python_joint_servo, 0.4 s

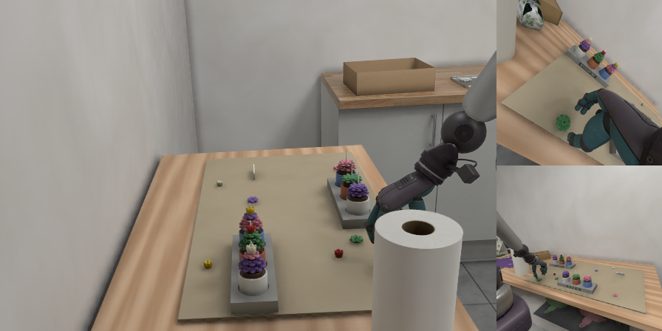R joints -68 31 -35 126 62 -5 -26, 425 223 55, 0 0 -100, 100 9 0, 45, tips 15 17 124, 24 77 125, 6 77 125, -10 40 66, -22 40 59. Torso joints 719. Base. Camera 623 1150 575, 8 -93 -36, -100 -6 -5
arm.servo_j([-1.193, 0.542, -0.605, 2.192, 1.085, -0.086, -0.451])
arm.gripper.move(0.045)
arm.move_thumb(0.015, 0.017, 0.124)
arm.move_index(0.024, 0.077, 0.125)
arm.move_middle(0.006, 0.077, 0.125)
arm.move_ring(-0.010, 0.040, 0.066)
arm.move_little(-0.022, 0.040, 0.059)
torso.move(0.719)
base.move(0.000, 0.000, 0.000)

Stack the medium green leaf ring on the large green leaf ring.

arm.servo_j([-1.220, 0.590, -0.586, 2.173, 1.120, -0.107, -0.411])
arm.move_thumb(0.015, 0.016, 0.124)
arm.move_little(-0.021, 0.040, 0.059)
